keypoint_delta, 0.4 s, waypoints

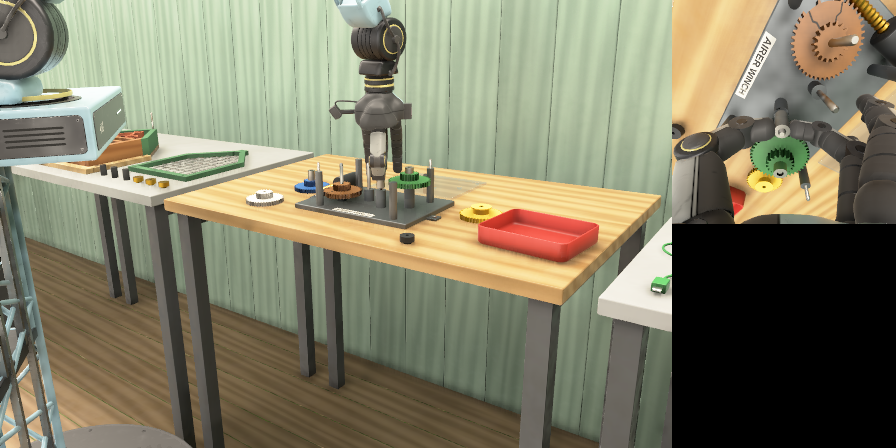R 83 309 1289, 0 100 3, 15 -3 99, 12, tips 0 -21 157, 30 94 176, 0 14 159, -30 94 176. Base. Camera 387, -1 30 95, 100 3 0

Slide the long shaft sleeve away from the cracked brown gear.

R500506500502500512498501488t500504498i500500500m500494497r500500500 B500500500
